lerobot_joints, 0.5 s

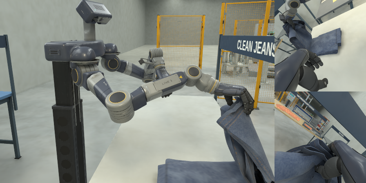R joints 42 77 -67 72 30 -52 42, 741 -301 337, 48 -8 -87, 86 -14 49, 10, tips 15 35 124, 23 59 127, 6 59 127, -13 55 121, -27 51 109. L joints 33 71 -60 112 75 -88 9, 415 32 303, -1 -1 -100, -50 86 0, 37, tips 15 -21 124, 21 -73 126, 4 -73 126, -12 -73 122, -28 -75 109. Torso joints 625. Base. Camera 463 -1156 616, -15 96 -25, 99 15 0
{"right_j1.pos": 41.8, "right_j2.pos": 77.1, "right_j3.pos": -67.3, "right_j4.pos": 71.9, "right_j5.pos": 29.5, "right_j6.pos": -52.2, "right_j7.pos": 42.1, "right_grip.pos": 10, "right_thumb_x.pos": 14.8, "right_thumb_y.pos": 34.8, "right_thumb_z.pos": 124.3, "right_index_x.pos": 22.8, "right_index_y.pos": 59.2, "right_index_z.pos": 126.7, "right_middle_x.pos": 6.3, "right_middle_y.pos": 59.5, "right_middle_z.pos": 127.5, "right_ring_x.pos": -12.7, "right_ring_y.pos": 54.8, "right_ring_z.pos": 121.2, "right_little_x.pos": -27.2, "right_little_y.pos": 50.9, "right_little_z.pos": 109.1, "left_j1.pos": 33.4, "left_j2.pos": 71.3, "left_j3.pos": -59.8, "left_j4.pos": 111.8, "left_j5.pos": 75.4, "left_j6.pos": -87.5, "left_j7.pos": 9.2, "left_grip.pos": 39, "left_thumb_x.pos": 15.2, "left_thumb_y.pos": -20.6, "left_thumb_z.pos": 124.1, "left_index_x.pos": 20.9, "left_index_y.pos": -72.9, "left_index_z.pos": 125.7, "left_middle_x.pos": 3.8, "left_middle_y.pos": -73.1, "left_middle_z.pos": 125.6, "left_ring_x.pos": -12.3, "left_ring_y.pos": -73.4, "left_ring_z.pos": 122.0, "left_little_x.pos": -28.1, "left_little_y.pos": -75.1, "left_little_z.pos": 109.2, "t1.pos": 625.5, "forward.pos": 0.0, "left.pos": 0.0, "turn_left.pos": 0.0}

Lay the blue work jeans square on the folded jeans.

{"right_j1.pos": 50.0, "right_j2.pos": 69.9, "right_j3.pos": -68.9, "right_j4.pos": 84.4, "right_j5.pos": 24.5, "right_j6.pos": -50.7, "right_j7.pos": 42.5, "right_grip.pos": 0, "right_thumb_x.pos": 21.3, "right_thumb_y.pos": 79.0, "right_thumb_z.pos": 99.3, "right_index_x.pos": 19.2, "right_index_y.pos": 32.0, "right_index_z.pos": 113.5, "right_middle_x.pos": 5.1, "right_middle_y.pos": 41.2, "right_middle_z.pos": 118.2, "right_ring_x.pos": -12.1, "right_ring_y.pos": 50.7, "right_ring_z.pos": 119.5, "right_little_x.pos": -28.0, "right_little_y.pos": 51.0, "right_little_z.pos": 109.1, "left_j1.pos": 33.5, "left_j2.pos": 71.2, "left_j3.pos": -59.8, "left_j4.pos": 111.9, "left_j5.pos": 75.4, "left_j6.pos": -87.5, "left_j7.pos": 9.2, "left_grip.pos": 39, "left_thumb_x.pos": 15.2, "left_thumb_y.pos": -20.1, "left_thumb_z.pos": 124.1, "left_index_x.pos": 20.9, "left_index_y.pos": -72.9, "left_index_z.pos": 124.9, "left_middle_x.pos": 3.8, "left_middle_y.pos": -73.1, "left_middle_z.pos": 125.6, "left_ring_x.pos": -12.2, "left_ring_y.pos": -73.5, "left_ring_z.pos": 121.9, "left_little_x.pos": -28.0, "left_little_y.pos": -75.3, "left_little_z.pos": 109.2, "t1.pos": 625.6, "forward.pos": 0.1, "left.pos": 0.2, "turn_left.pos": 0.0}
